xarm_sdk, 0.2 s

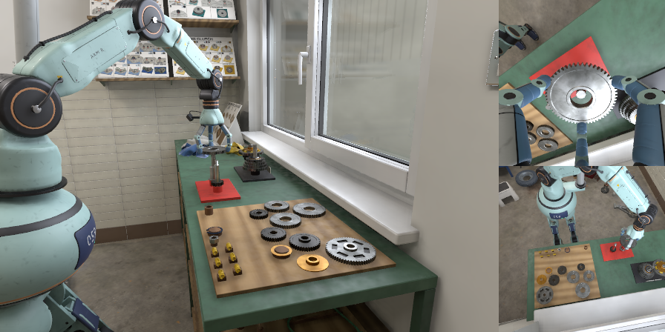R 429 438 162, 0 1 -100, 88 47 1, 100, tips 0 -59 147, 49 28 147, -50 29 147. Base. Camera 257 -753 403, 25 93 -26, 97 -26 -2
arm.set_servo_cartesian([429.0, 438.4, 161.5, 179.7, -0.2, 118.2])
arm.set_gripper_position(600)
arm.move_thumb(0.0, -59.3, 146.7)
arm.move_index(49.4, 28.2, 146.6)
arm.move_middle(-50.4, 29.0, 146.5)
base.move(0.0, 0.0, 0.0)

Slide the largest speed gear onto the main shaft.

arm.set_servo_cartesian([429.0, 438.4, 137.5, 179.7, -0.2, 118.2])
arm.set_gripper_position(513)
arm.move_thumb(0.0, -21.6, 140.0)
arm.move_index(4.2, 0.6, 131.6)
arm.move_middle(-5.2, 0.3, 132.5)
base.move(-0.1, 0.2, 0.0)
